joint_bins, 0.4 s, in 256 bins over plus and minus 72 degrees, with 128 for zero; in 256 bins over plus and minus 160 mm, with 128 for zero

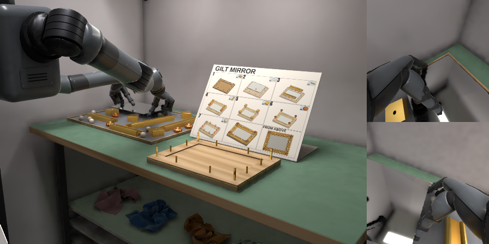R joints 62 13 -64 51 34 -48 76, 753 31 22, 5 31 -95, 98 -18 -1, 70, tips 17 -17 119, 28 96 126, 6 43 75, -13 40 67. L joints 43 15 -20 61 2 -81 108, 742 237 38, 32 -31 -90, -23 -94 24, 71, tips 17 13 122, 29 -106 123, 6 -43 75, -13 -40 67. Torso joints 633. Base. Camera -491 -1019 393, 78 57 -25, 59 -80 1

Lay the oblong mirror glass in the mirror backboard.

127 130 129 131 128 127 128 189 128 128 128 128 128 128 128 128 128 128 128 128 129 128 134 129 134 127 126 148 128 128 128 128 128 128 128 128 128 128 128 128 128 128 128 128
